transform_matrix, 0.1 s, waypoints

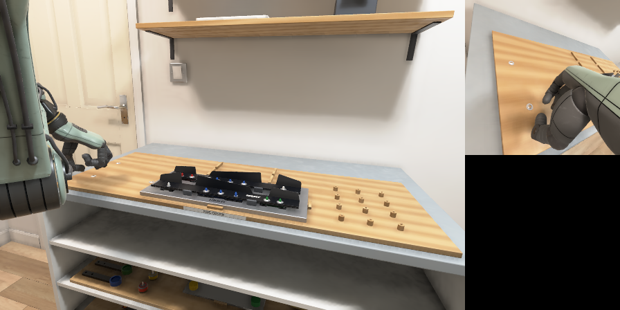R 352 412 38, 4 11 -99, 93 -36 0, 12, tips 22 35 129, 23 78 130, 8 53 89, -13 48 79. Base. Camera -8 -375 312, 78 56 -27, 59 -81 3
matrix: 0.359 0.932 0.041 0.352 0.926 -0.361 0.111 0.412 0.118 -0.002 -0.993 0.038; gripper: 0.012; thumb: 0.022 0.035 0.129; index: 0.023 0.078 0.130; middle: 0.008 0.053 0.089; ring: -0.013 0.048 0.079
base: 0.000 0.000 0.000

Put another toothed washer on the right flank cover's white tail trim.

matrix: 0.366 0.930 0.043 0.368 0.923 -0.369 0.107 0.424 0.115 0.000 -0.993 0.018
